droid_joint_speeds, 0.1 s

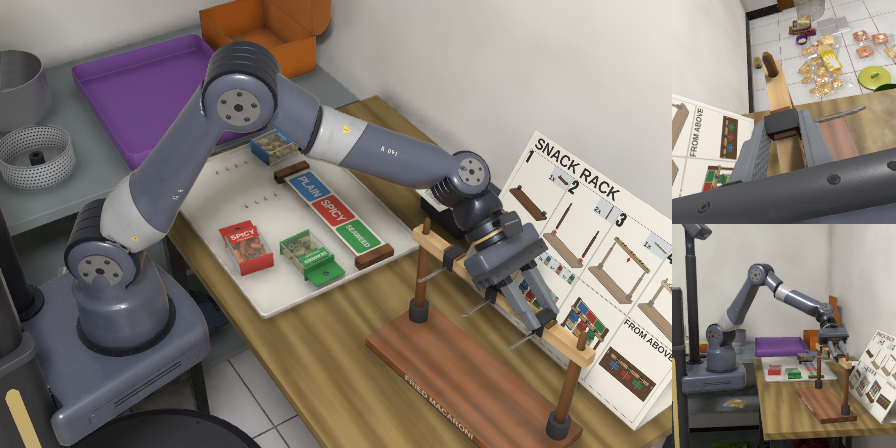R joints 43 43 69 -58 45 -95, 435 -540 223, -5 -79 -61, -100 6 0, 30. Torso joints 451. Base. Camera -328 -943 1121, 50 55 -67, 74 -68 0

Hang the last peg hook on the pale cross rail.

[0.01, -0.01, -0.04, 0.04, 0.02, -0.06, 0.77, 0.000, 0.000, 0.000, 0.00]
